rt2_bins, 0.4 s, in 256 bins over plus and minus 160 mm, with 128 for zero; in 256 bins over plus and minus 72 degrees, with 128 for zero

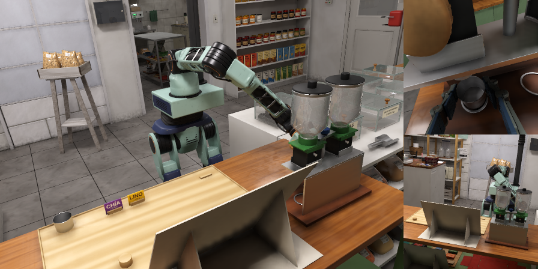R 684 198 60, 85 -3 -52, -3 -100 0, 54. Base. Camera 1256 -618 647, -80 45 -41, 52 85 -8

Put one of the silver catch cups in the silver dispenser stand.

0 125 128 125 128 130 128 172 128 128 128
